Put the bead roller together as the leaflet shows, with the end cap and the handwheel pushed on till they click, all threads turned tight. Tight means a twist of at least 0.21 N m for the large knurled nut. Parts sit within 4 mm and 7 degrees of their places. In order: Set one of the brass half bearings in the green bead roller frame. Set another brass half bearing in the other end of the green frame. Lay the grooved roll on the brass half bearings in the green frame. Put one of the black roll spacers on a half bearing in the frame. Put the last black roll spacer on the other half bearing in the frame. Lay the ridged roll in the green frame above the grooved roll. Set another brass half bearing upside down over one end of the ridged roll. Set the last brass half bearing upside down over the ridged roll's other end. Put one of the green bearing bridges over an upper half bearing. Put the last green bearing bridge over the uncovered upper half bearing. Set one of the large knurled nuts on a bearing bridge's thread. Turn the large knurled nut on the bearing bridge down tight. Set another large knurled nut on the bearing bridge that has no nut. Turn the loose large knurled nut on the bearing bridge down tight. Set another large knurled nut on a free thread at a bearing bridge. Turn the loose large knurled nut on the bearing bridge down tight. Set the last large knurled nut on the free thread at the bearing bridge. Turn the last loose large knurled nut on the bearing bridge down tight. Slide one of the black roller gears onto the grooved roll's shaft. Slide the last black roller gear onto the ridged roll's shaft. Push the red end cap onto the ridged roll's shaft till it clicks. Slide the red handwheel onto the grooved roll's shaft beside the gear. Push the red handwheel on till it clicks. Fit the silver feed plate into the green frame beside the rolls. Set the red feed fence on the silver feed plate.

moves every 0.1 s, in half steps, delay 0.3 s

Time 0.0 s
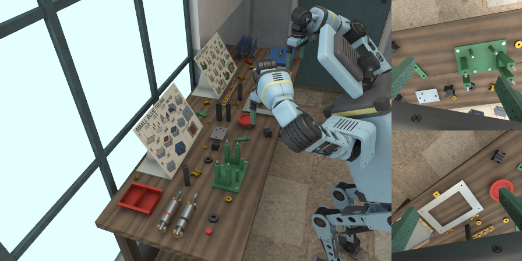C538 R611679597500600500429500430110e680654613 L557693511500600501429501430110e571657438

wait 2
L499500496500498500500
L496500491502496500500
L493500486502494500500
L490502480502492498500e505508483
L487504475502490498500e507510477
L485504471504490499500e505516473
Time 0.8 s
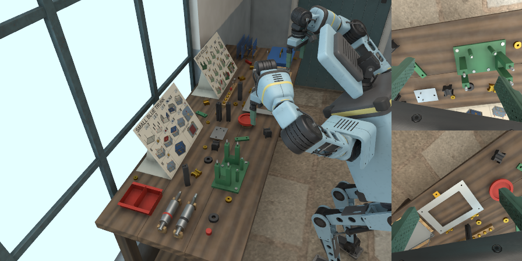C538 R611679597500600500429500430110e680654613 L556693509500600502431501428110e571659436

L484506466504488499500e506520469
L485510462504486499500e507524467
L484512460505484497500e507528465
L484516460507484495500e505536462
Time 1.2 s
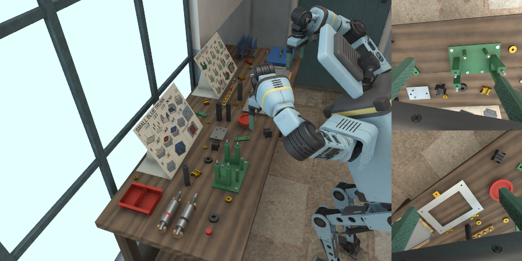C538 R611679597500600500429500430110e680654613 L553694504501600504436504423110e572661432

L485520460507486495500e503540464
L487526463505486493500e503544466
L489530465506486491500e500548469
L489532471508486491500e498554471
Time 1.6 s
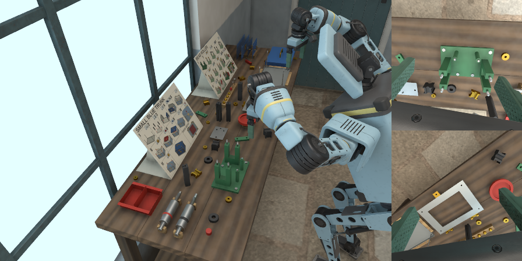C538 R611679597500600500429500430110e680654613 L549698495503599510446510416110e574670422

L493536476508488491500e495556476
L495540483506492491500e491560482
L497542493506494489500e488560489
L500542502506496489500
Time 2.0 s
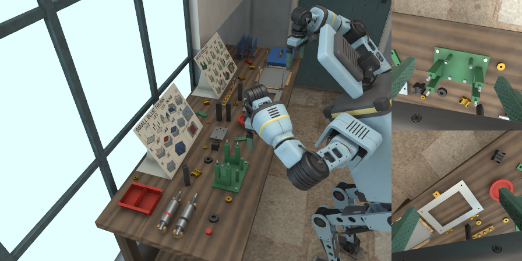C538 R611679597500600500429500430110e680654613 L547703489507599516455517412110e574678417

L504542511506498489500e481560504
L506540520504502491500e478558510
L509538528504504493500e472552519
L509534535503506495500e470550527
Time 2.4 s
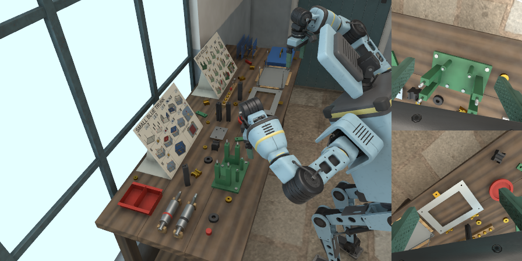C538 R611679597500600500429500430110e680654613 L547712488515597521460525412110e571691414

Re502500500 L512530541501508494500e469546535
L515526546499510496500e465538540
L518520551498512500500e464530550
L518516553498514502500e465522552
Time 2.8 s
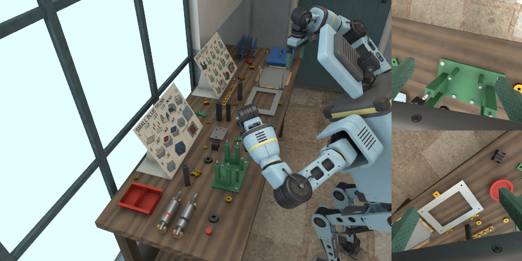C538 R611679597500600500429500430110e680654613 L549720494521595523459530414110e566703418

L518510551497514504500e470510549
L521506549495514505500e472502549
L521502547495514507500e473496552
L520500545494512509500e475494552
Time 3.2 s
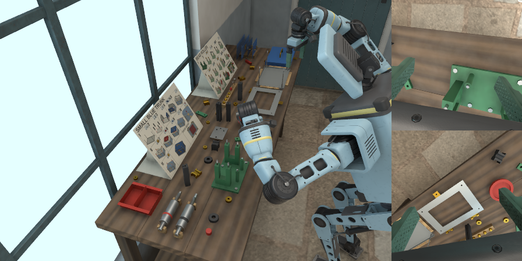C538 R611679597500600500429500430110e680654613 L553725506523596518450528418110e557710431

L518498542494512511500e478490551
L517496538494512511500e480486547
L516492534494510511500e485478546
L515492527493510513500e488478540
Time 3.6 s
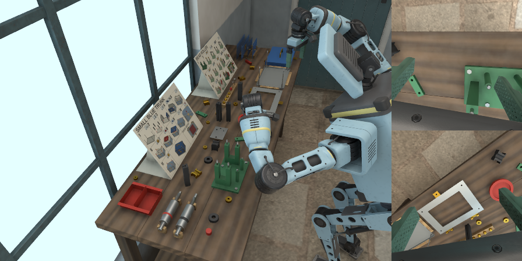C538 R611679597500600500429500430110e680654613 L557725515519597512441521422110e552709440

L515492525493508513500e490474539
L512496521494506511500e492480531
L509492518494506509500e494478529
L507494516494506509500e495482525
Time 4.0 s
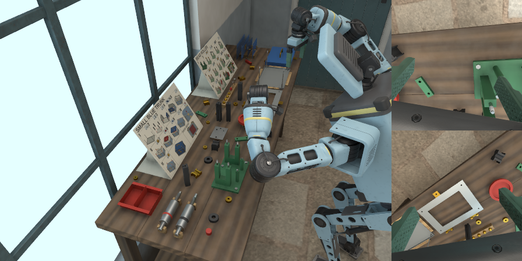C538 R611679597500600500429500430110e680654613 L561723523509599505433510426110e548704452

L505494513496504507500e496480518
L506496509497502505500
L503496505499502506500
hold
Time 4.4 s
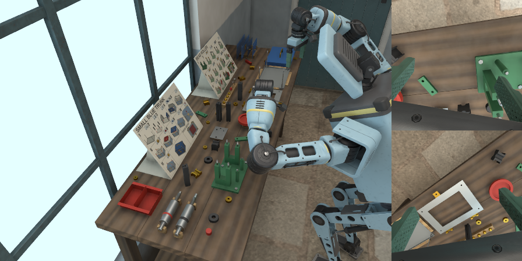C538 R611679597500600500429500430110e680654613 L562722526503600501430503428110e547701456

hold
B502501502
B508505507
B518511515
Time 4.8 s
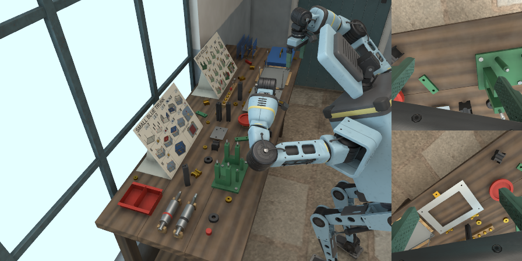C538 R611679597500600500429500430110e680654613 L563721527500600500429500429110e547699458

B529518524
L493504503 B538524531
B544529537
B549533542
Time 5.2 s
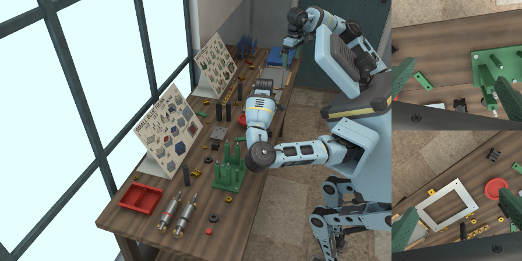C538 R600679596500600500432500427110e667654615 L555721523499600500432500426110e541699454

L498500498 B553536546
B554536547
B554536546
B551534544
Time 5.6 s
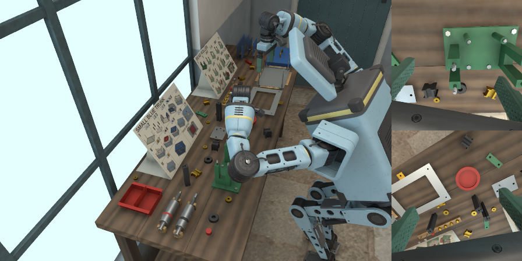C538 R564679588500600500441500419110e629654616 L528721512500600500442500418110e524699441

B547531541
B541527536
B534522529
B525516521
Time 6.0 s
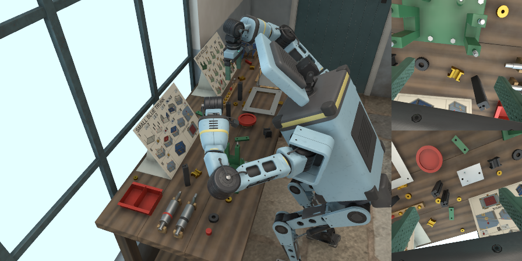C538 R526679576500600500453501412110e588654611 L501722495500600500454500411110e507699424

B516510513
hold
hold
hold
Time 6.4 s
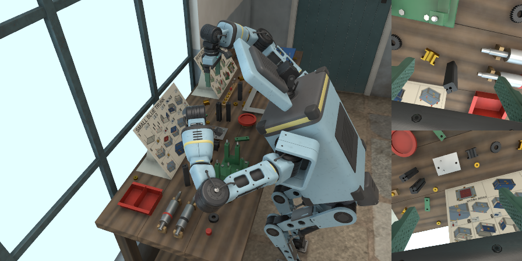C538 R509679568501600500459501409110e570654608 L489722485500600500459500409110e500699416

hold
hold
hold
hold
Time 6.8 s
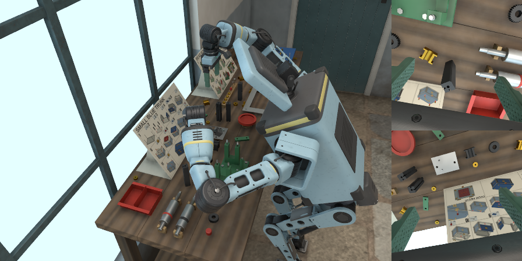C538 R509679567500600500459500409110e567654607 L489721485500600500460500408110e499699415

R501502504500500500460
R498520528500504500460
R495542556500510500460
R493562586500518500462
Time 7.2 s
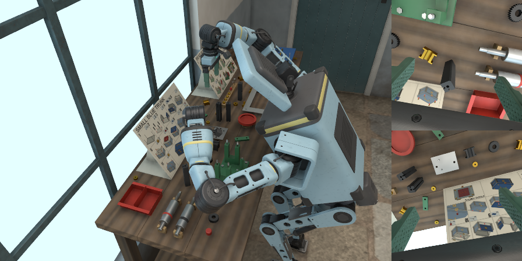C538 R508679567500600500459500409105e567654607 L489721485500600500460500408110e499699415

R492574602500526500500
R492582611500530500500e529540571
R490582610500532500500e530540563
R490580610500536500500e529544557
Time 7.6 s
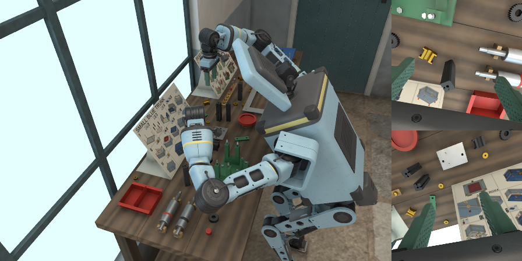C538 R507689581500600501450501413054e569658616 L489721485500600500460500408110e499699415

R493580609500538500500e527544550
R492580611500538502500e524544546
R490582610500538502500e521544539
R490582610500538500500e514544531
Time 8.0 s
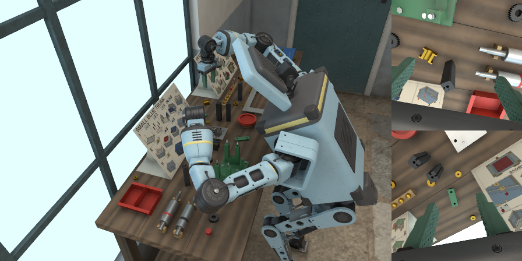C538 R506707605500600500430500429052e575668630 L489721485500600500460500408110e499699415

R490580610500536500500e509540524
R492582611502534500500
R493584609502532500500
R490588600500528500500
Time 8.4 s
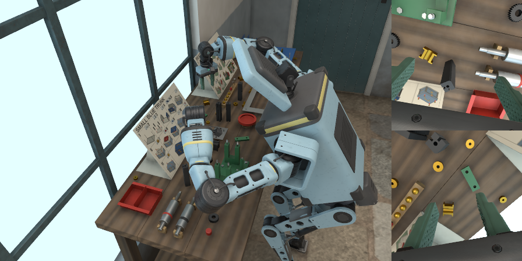C538 R504725629500600500412500452052e580677639 L489721485500600500460500408110e499699415

R491590586500522500500
R496578552502514502500
R498560522502508502500
R499532504
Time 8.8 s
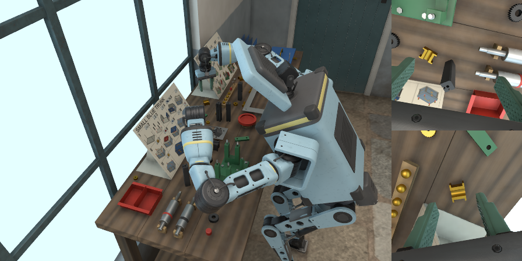C538 R502744652501600500404501473052e579687642 L489721485500600500460500408110e499699415

hold
R498500498
hold
R498502500
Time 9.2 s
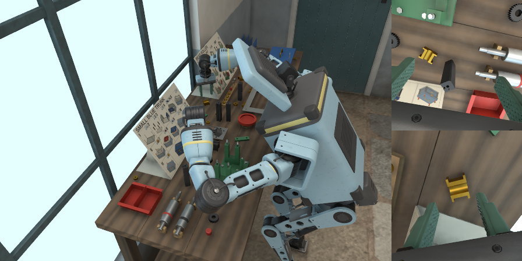C538 R502755657500600500403500478052e578694643 L489721485500600500460500408110e499699415

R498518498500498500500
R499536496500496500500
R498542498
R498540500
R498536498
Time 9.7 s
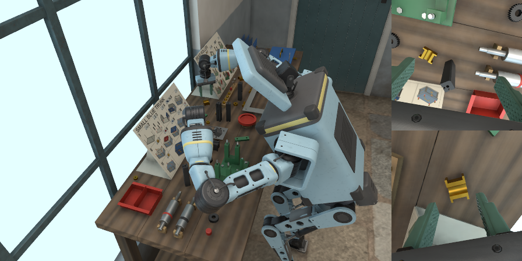C538 R502756656500600500403500477052e578695643 L489721485500600500460500408110e499699415

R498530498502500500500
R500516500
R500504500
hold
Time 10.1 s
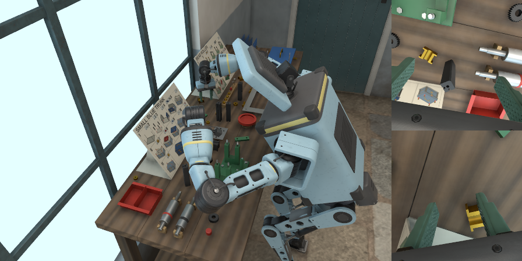C538 R502766656500600500403500476052e577700643 L489721485500600500460500408110e499699415

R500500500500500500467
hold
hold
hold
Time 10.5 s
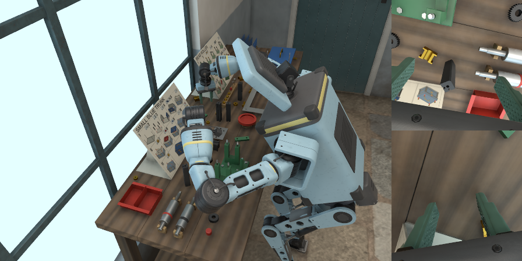C538 R502767656500600501403500476052e577700643 L489721485500600500460500408110e499699415

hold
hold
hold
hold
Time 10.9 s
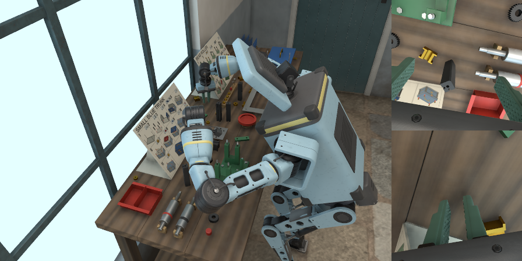C538 R502767656500600501403500476019e577700643 L489721485500600500460500408110e499699415

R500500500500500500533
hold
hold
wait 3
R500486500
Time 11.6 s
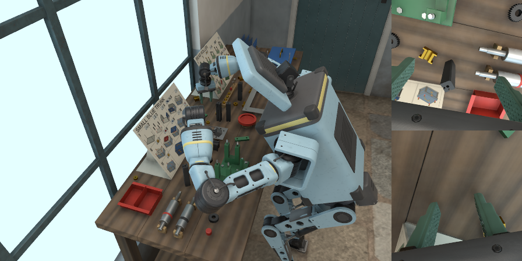C538 R502767656500600501403500476052e577700643 L489721485500600500460500408110e499699415

R500458500e500474498 Le498500500
R492438509514500503500
R479432524537500509500
R466444538556500513500
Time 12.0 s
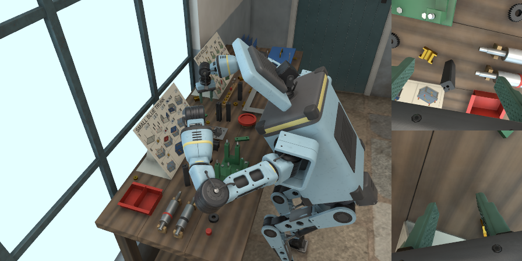C538 R502765656500600501403500476052e577700643 L489721485500600500460500408110e499699415

R456458546564500515500
R449480549566500517500
R449498551564500517500
R462516539551500512500
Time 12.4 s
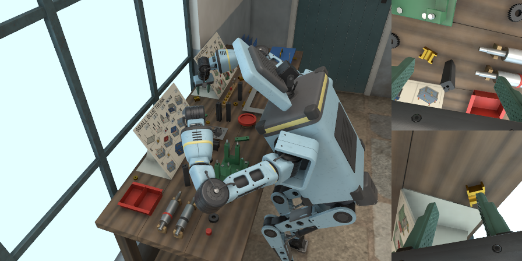C538 R495751663491593537403501476052e576689640 L489721485500600500460500408110e499699415

R480534520531500508500
R495534507515500505500
R500518502
hold
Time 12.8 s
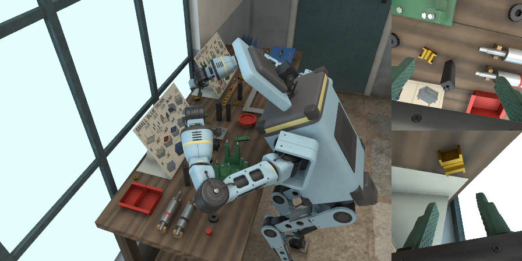C538 R487753671484572567403500476052e570691636 L489721485500600500460500408110e499699415

hold
R498520498
R498536498500498500500
R498542500500496498500
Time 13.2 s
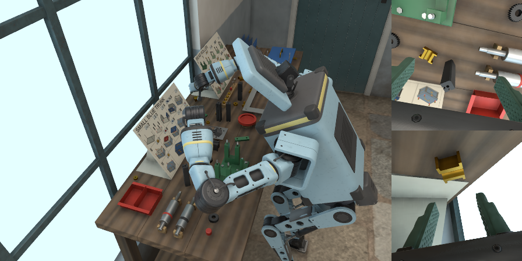C538 R487756671483570569403500476052e569692636 L489721485500600500460500408110e499699415

R498538500
R498536498500498500500
R500528500
R500516500
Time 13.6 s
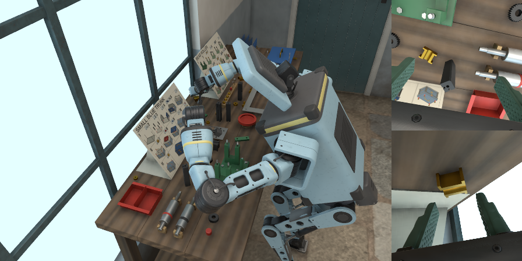C538 R486764671482571569403501474052e568696636 L489721485500600500460500408110e499699415

hold
R500500500
R500500500500500500467
hold
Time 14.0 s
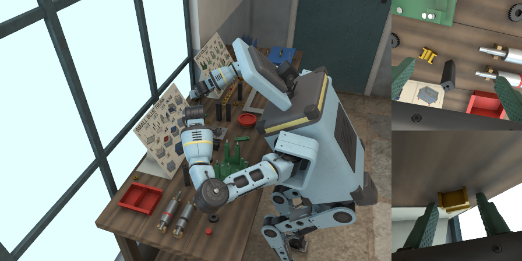C538 R486768671482570569404501474052e567698635 L489721485500600500460500408110e499699415

hold
hold
hold
hold
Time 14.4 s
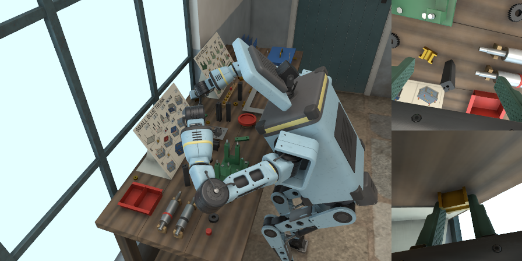C538 R486768671482570569404501474032e567698635 L489721485500600500460500408110e499699415

R500468498
R500436492500498500500
R499412465500496500500
R502414431500492500500
R500436398498490500500
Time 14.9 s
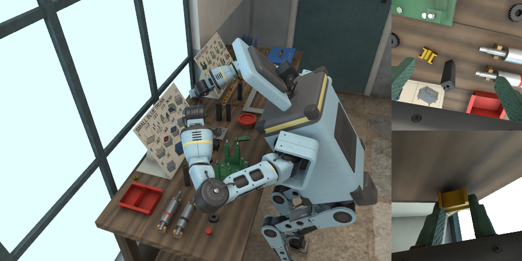C538 R486763671481570569404501473032e568697636 L489721485500600500460500408110e499699415

R500464378498490500500
R502486368500488498500
R509496365500486498500
R520502367498484500500e481480474
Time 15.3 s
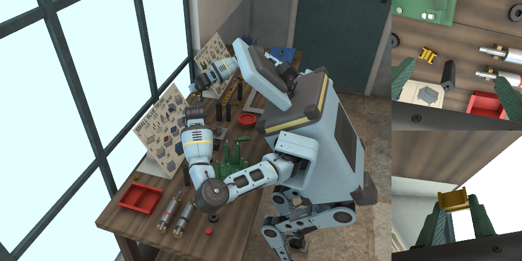C538 R486748654477571567405500467032e570687636 L489721485500600500460500408110e499699415

R532502370498484500500e485476475
R544502374498484500500
R551500378500484500500
R560500382500484500500
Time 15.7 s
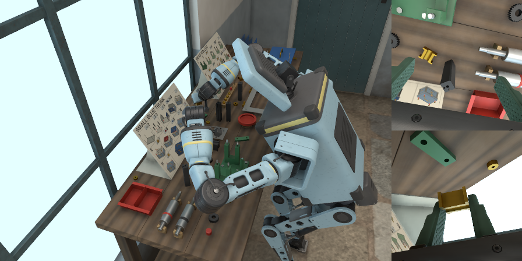C538 R490747622469571563410500456032e566681629 L489721485500600500460500408110e499699415

R566502383500484500500
R570502385500484500500
R571502388500484500500e469484449
R573502390500486500500e465484438
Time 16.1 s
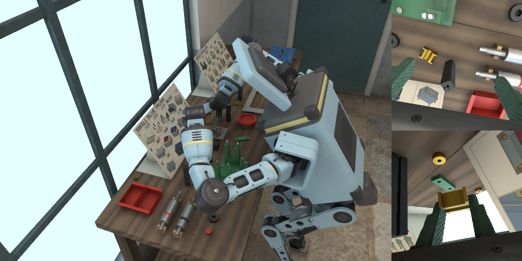C538 R502747596461571559416500445032e562677623 L489721485500600500460500408110e499699415

R573502388500486498500e460492427
R573510390500488498500e454504413
R573522392500490500500e453506401
R562544406500490500500e459502388
